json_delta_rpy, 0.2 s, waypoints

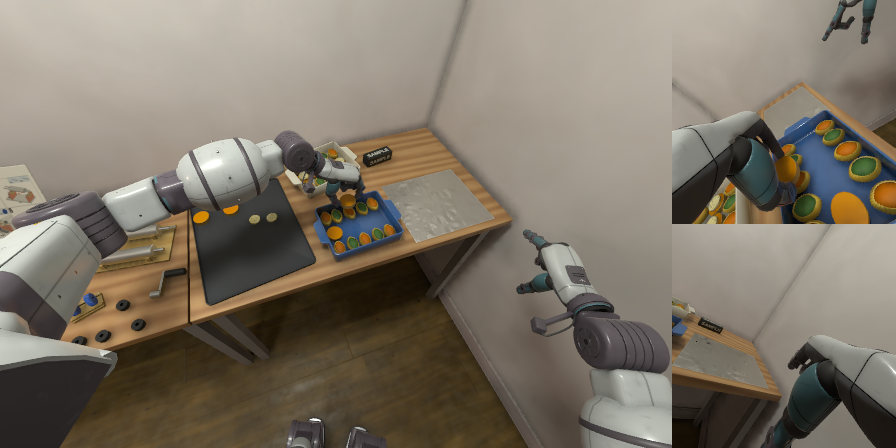R 516 -413 935, 55 -1 -83, 83 -2 55, 86, tips 21 -14 152, 22 130 153, 9 54 93. L 684 65 902, 6 -9 -99, -50 86 -11, 25, tips 21 -30 153, 21 -95 155, 9 -54 84. Base. Head 9 53. Camera 129 11 1518, 59 9 -80, 15 -99 0

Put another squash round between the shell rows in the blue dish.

{"right": {"position": {"x": 0.1, "y": 0.0, "z": 0.9}, "rotation": {"roll": 0.0, "pitch": -0.1, "yaw": 0.0}, "thumb": {"thumb_x": -0.2, "thumb_y": 0.4, "thumb_z": 0.1}, "index": {"index_x": 0.2, "index_y": -0.4, "index_z": -0.1}, "middle": {"middle_x": 0.0, "middle_y": 0.0, "middle_z": -0.1}}, "left": {"position": {"x": -7.7, "y": -53.3, "z": -3.9}, "rotation": {"roll": -1.4, "pitch": -0.7, "yaw": 0.0}, "grip": 0.08, "thumb": {"thumb_x": 0.1, "thumb_y": -4.2, "thumb_z": -0.8}, "index": {"index_x": 0.2, "index_y": 4.3, "index_z": -0.5}, "middle": {"middle_x": 0.0, "middle_y": 0.1, "middle_z": 0.3}}, "base": {"forward": 0.1, "left": -0.1, "turn_left": 0.0}}
